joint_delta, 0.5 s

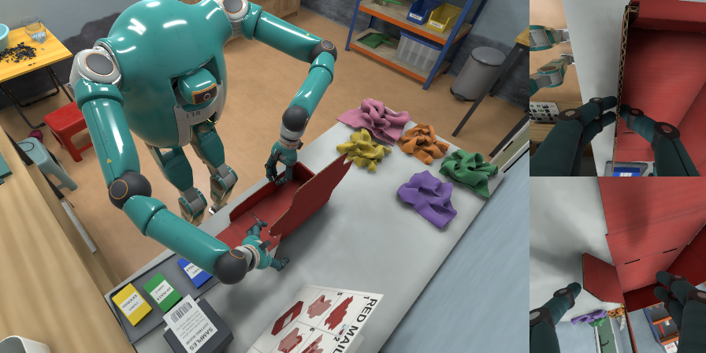R joints 69 37 -41 45 105 -82 -157, 592 -140 837, -9 70 -71, -96 13 25, 98, tips 0 -58 146, 12 58 147, -12 57 147. L joints 79 44 -70 101 -99 71 68, 448 33 839, 0 -27 -96, 100 -6 2, 1, tips 0 9 146, 12 -9 147, -12 -9 147. Torso joints 463. Base. Camera 823 -435 1633, -41 45 -79, 72 69 2

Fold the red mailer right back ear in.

R504490472530510532533501t500499500i500500499m500501500 L488534510505525502470499t500479488i500516492m500516492
